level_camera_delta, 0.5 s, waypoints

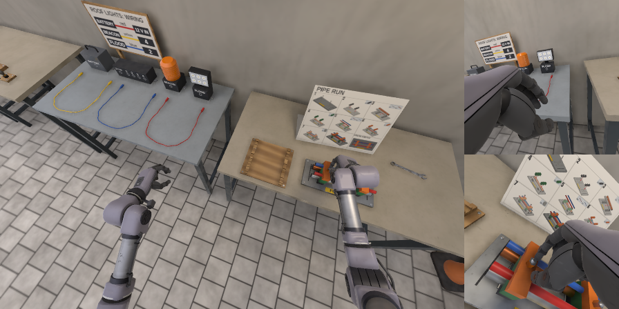R 467 754 304, 0 100 0, 36 0 93, 8, tips 15 30 124, 22 63 125, 5 44 74, -11 40 66, -27 37 59. L -273 700 252, 41 84 34, 15 31 -94, 26, tips 15 -26 124, 22 -67 125, 5 -68 125, -11 -40 66, -27 -37 60. Base. Head 0 63. Camera 853, 0 89 45, 100 0 0

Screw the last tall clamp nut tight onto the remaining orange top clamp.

R491501505500479500501t500501500i500500500m500500499r500500499l500500500 L500500500t500500500i500500500r500500499l500500500 B500500500
